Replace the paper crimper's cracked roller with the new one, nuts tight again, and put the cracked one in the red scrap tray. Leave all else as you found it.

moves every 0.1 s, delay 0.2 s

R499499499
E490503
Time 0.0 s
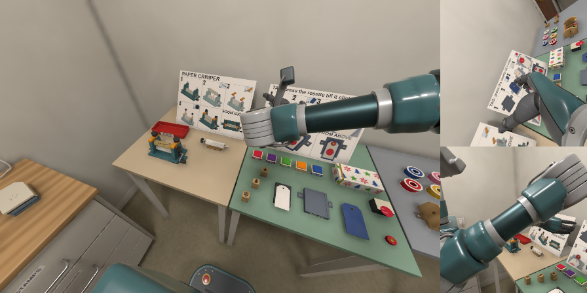C547 R550560356507517598597522489096t515488623i521606624m504606625r487607622l472604602e583514276 E520546

R498500499 E465510
E430520
E399530
E383535
E387534
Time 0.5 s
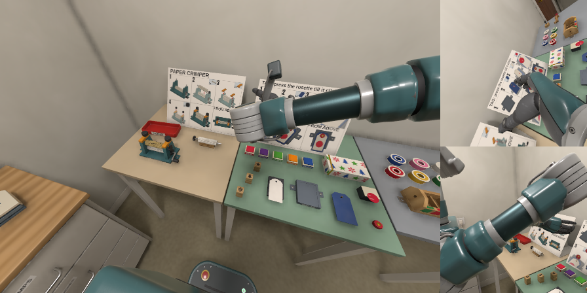C548 R537559361497517599598522499096t515488623i521606624m504606625r487607622l472604602e578514285 E514548

R499499499 E411526
hold
hold
hold
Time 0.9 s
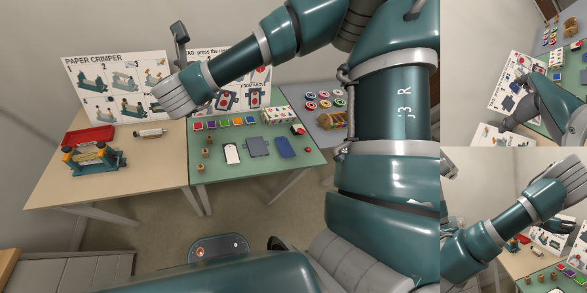C555 R482557366458517589590522538096t515488623i521606624m504606625r487607622l472604602e550511313 E491555

hold
hold
hold
hold
hold
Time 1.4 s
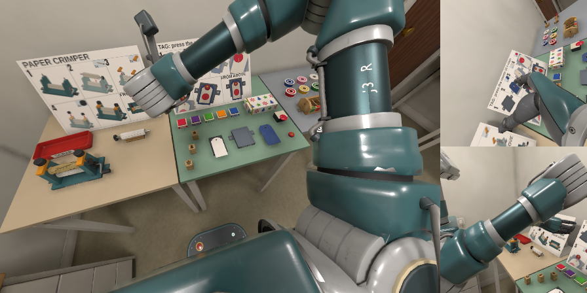C558 R464556363447517583584522550096t515488623i521606624m504606625r487607622l472604602e539511320 E483557

R499496499e500497500
R499491499e500492500
R499485498e500486501
R499481498e500481501
R500476498e501478500
R500472499e502476499
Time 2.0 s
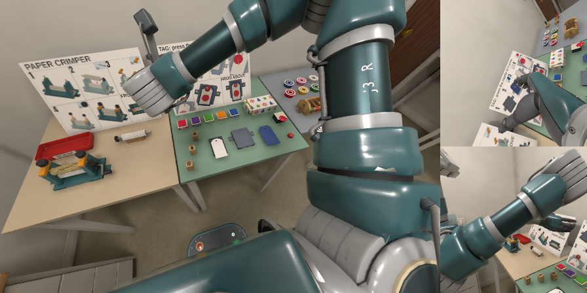C558 R464556363447517583584522550096t515488623i521606624m504606625r487607622l472604602e539510320 E483557

R499472499e502476499
R499475499e500478500
R499478498e500479501
R499477498e500478501
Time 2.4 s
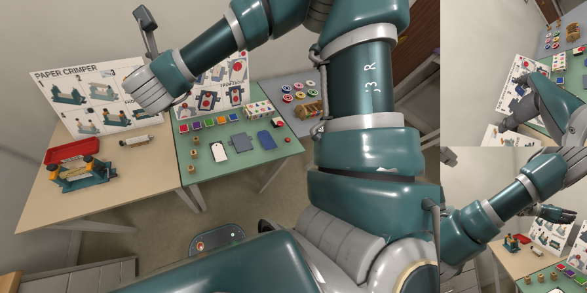C558 R464555363447517583584522550096t515488623i521606624m504606625r487607622l472604602e539510319 E483557

R499477498e500477500
R499476498e500478500
R499478499e500479500
R499478499e500480501
